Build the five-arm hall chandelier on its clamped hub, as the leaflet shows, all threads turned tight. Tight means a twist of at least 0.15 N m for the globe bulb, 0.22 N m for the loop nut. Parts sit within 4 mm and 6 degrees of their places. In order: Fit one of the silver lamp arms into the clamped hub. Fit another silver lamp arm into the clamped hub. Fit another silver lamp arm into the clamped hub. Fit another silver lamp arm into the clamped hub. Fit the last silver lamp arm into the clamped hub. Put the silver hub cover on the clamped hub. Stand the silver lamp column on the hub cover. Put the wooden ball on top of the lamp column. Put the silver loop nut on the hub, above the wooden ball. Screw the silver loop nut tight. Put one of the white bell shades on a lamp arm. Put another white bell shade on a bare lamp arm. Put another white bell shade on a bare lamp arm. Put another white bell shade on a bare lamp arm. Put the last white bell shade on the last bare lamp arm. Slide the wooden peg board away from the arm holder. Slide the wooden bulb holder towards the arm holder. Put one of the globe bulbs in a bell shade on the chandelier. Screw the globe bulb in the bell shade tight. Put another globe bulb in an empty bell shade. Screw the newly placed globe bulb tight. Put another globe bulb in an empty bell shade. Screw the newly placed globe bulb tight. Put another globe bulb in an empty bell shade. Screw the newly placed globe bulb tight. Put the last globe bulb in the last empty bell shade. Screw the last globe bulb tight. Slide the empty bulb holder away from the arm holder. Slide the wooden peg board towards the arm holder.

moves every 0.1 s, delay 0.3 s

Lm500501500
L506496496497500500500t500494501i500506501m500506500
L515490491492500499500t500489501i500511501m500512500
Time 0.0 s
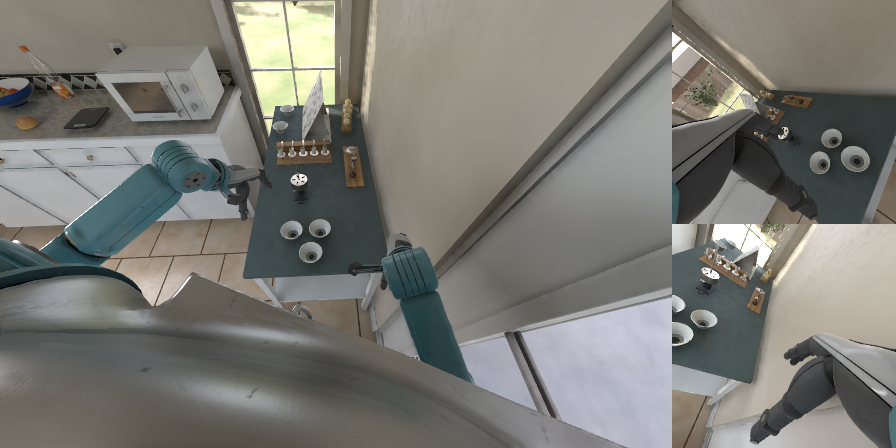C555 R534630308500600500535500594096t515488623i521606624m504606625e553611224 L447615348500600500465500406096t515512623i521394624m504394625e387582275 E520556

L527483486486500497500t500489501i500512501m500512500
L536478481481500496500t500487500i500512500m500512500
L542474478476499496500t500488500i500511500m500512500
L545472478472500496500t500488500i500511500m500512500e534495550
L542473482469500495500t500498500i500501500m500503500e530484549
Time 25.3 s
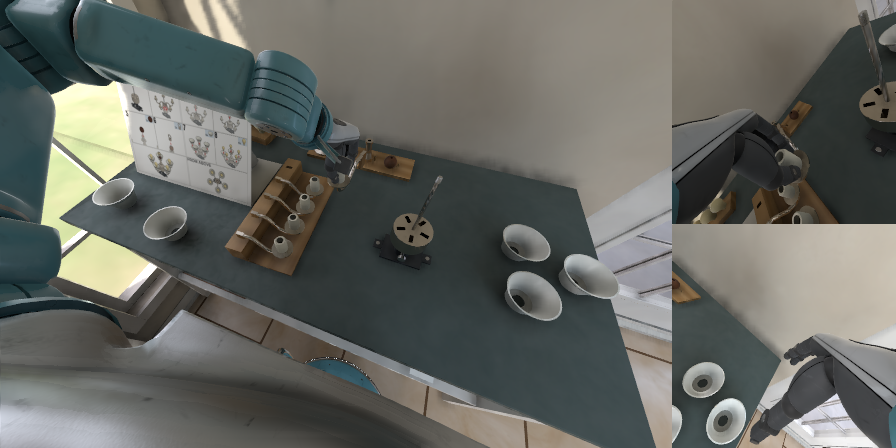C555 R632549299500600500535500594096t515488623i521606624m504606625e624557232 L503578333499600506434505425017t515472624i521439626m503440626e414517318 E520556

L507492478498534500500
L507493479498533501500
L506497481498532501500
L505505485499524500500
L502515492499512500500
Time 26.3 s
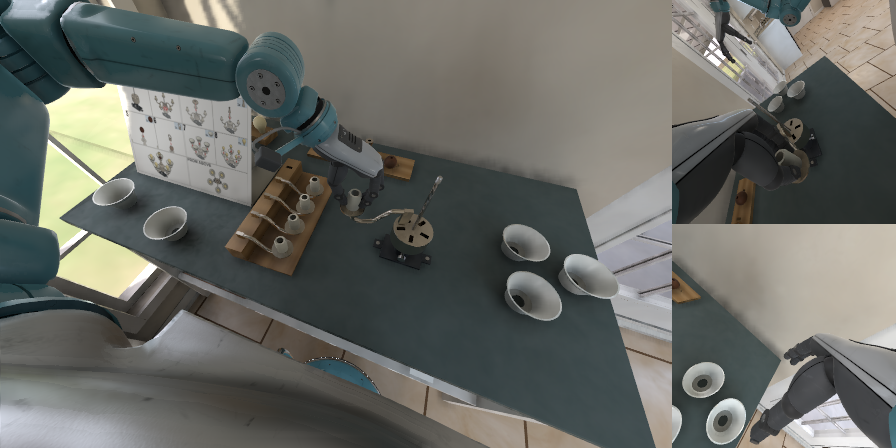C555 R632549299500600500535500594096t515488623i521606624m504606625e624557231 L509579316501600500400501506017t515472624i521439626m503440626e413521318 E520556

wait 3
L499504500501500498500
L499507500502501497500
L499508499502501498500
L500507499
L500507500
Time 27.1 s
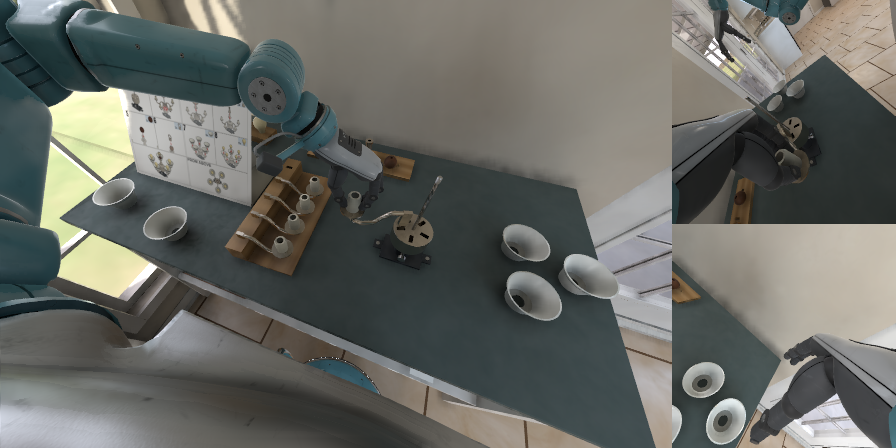C555 R632549299500600500535500594096t515488623i521606624m504606625e624557232 L508580316503600501400503506017t515472624i521439626m503440626e412522318 E520556

L500506500e500499500
L500506500
L500506500
hold
L500501500
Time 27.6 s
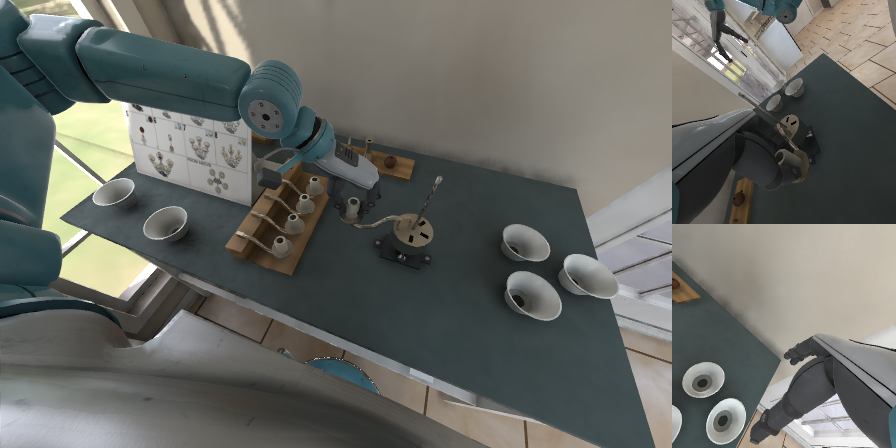C555 R632550299500600500535500594096t515488623i521606624m504606625e624557231 L508584316504600502400504506017t515472624i521439626m503440626e412523318 E520556

hold
hold
hold
L500504500
L500508500
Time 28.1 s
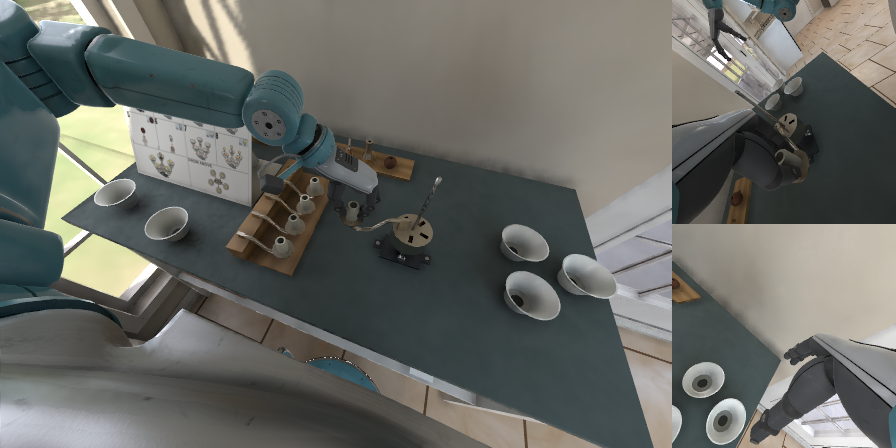C555 R632550299500600500535500594096t515488623i521606624m504606625e624557231 L508586316504600502400504506017t515472624i521439626m503440626e412524319 E520556

L500510500
L500510500
L500508500
L501507500
L501507500
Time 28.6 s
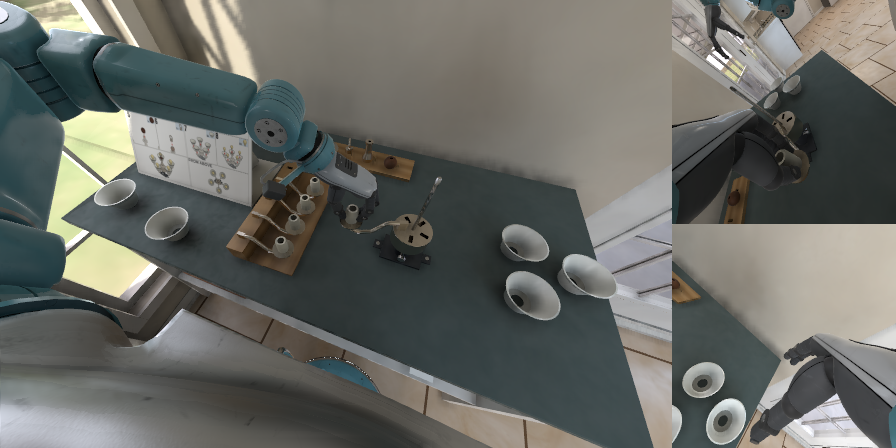C555 R632550299500600500535500594096t515488623i521606624m504606625e624557231 L508590316504600502400504506017t515472624i521439625m503440626e413526319 E520556

L501506500
L500503500
hold
L501500500
hold
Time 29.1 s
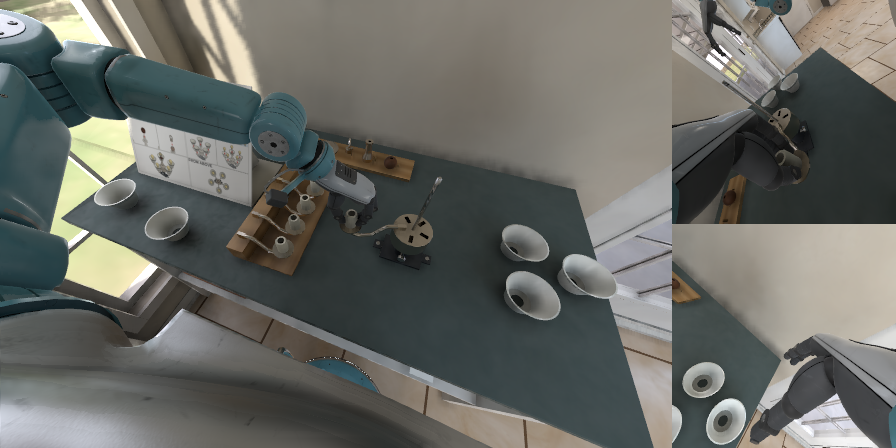C555 R632550299500600500535500594096t515488623i521606624m504606625e624557231 L508593316504600502400504506017t515472624i521440625m504440626e413528320 E520556

hold
L501500500500501500500t500492498i500504499m501502499
Lt500499500i500500501m500500501
Lt500501500i500499500m500499500
Lt500501500i500498500m500498500
Lt500501499i500497499m500497499
Lt500502500i500497500m500497500
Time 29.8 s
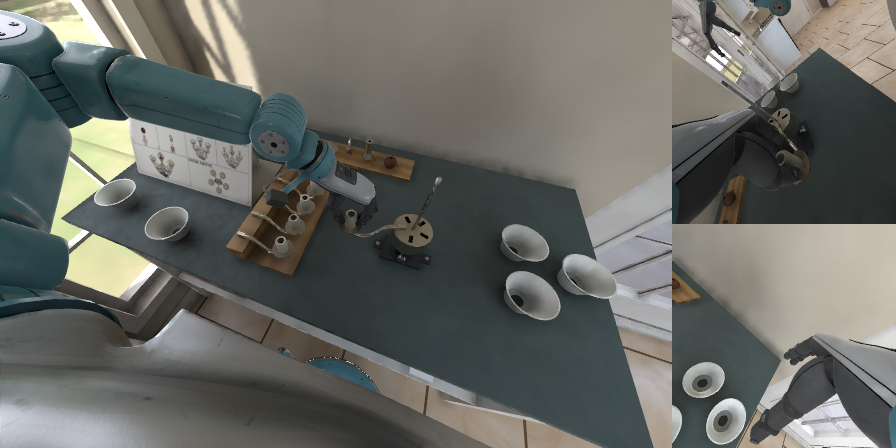C555 R632550299500600500535500594096t515488623i521606624m504606625e624557231 L509593316504600502400504507020t515475625i521439626m504440626e413528320 E520556

Lt500507500i500490500m500489500
Lt500509500i500489500m500489500
Lt500506500
Lt500498500i500499500m500499500
L500492500t500501500i500496500m500496500
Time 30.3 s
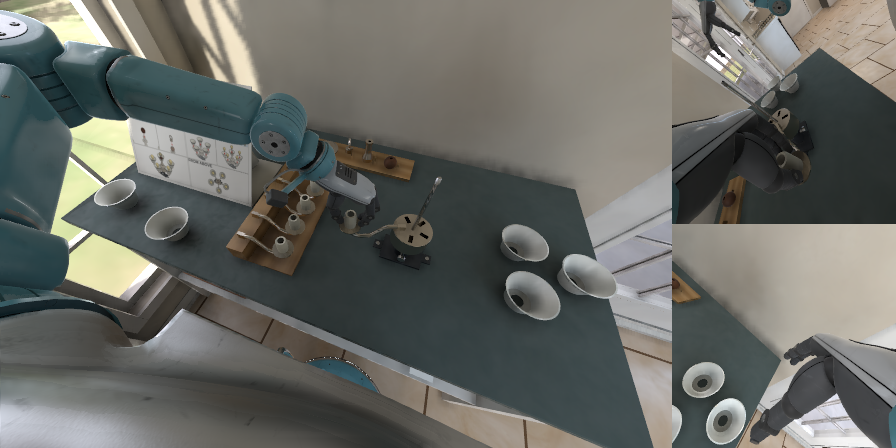C555 R632550299500600500535500594096t515488623i521606624m504606625e624557231 L509593316504600502400504507035t515481625i521431626m504430626e413528320 E520556

L500482500t500502500i500494500m500494500
L499475500i500494500
L498473501e496486496
L487481511501504503500
L474493524501508507500
